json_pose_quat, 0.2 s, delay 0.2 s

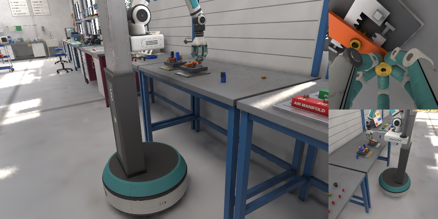R 473 0 916, -1 0 -100, 98 -21 -1, 18, tips 0 -16 146, 16 -6 146, 10 15 146, -10 14 146, -16 -5 146. Base. Camera -394 -1323 1150, 37 86 -35, 91 -42 -6
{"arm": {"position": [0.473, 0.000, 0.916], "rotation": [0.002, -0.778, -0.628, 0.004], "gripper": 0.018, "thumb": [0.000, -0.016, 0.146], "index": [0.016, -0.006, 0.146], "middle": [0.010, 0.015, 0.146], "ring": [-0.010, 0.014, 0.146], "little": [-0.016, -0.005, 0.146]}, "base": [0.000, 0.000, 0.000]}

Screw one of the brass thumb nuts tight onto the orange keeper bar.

{"arm": {"position": [0.474, 0.000, 0.916], "rotation": [-0.001, -0.971, -0.241, 0.000], "gripper": 0.003, "thumb": [0.000, 0.002, 0.135], "index": [-0.008, 0.005, 0.129], "middle": [-0.006, -0.008, 0.129], "ring": [0.004, -0.009, 0.129], "little": [0.009, 0.003, 0.129]}}
